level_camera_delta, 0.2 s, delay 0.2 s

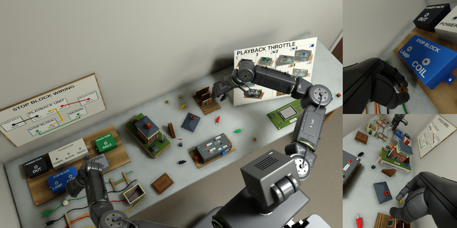R 234 1216 753, 2 100 0, -99 2 -16, 8, tips 13 25 104, 13 54 105, 5 36 63, -8 34 56, -17 33 50. L -385 1364 382, 0 100 0, 92 0 40, 8, tips 12 -26 104, 20 -46 105, 5 -48 105, -8 -35 48, -18 -35 43. Base. Camera 2256, 2 87 49, 100 -2 0

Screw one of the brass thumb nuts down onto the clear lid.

R500500500500500500501t500500500i500500500m500500500r500500499l500500499 L602466538500515500492t501489497i498506498m500505498r499499499l500500500
